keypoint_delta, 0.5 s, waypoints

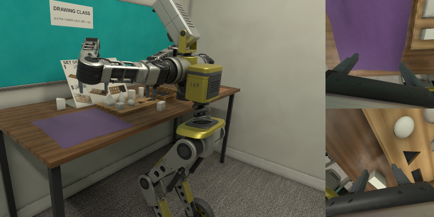R -54 356 1320, -1 100 0, -59 0 81, 63. L -318 264 1070, 0 100 0, 82 0 57, 110. Base. Camera 437, 2 31 95, 100 -5 0

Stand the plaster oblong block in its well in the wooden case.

R566501520532500530472499470 L500500500
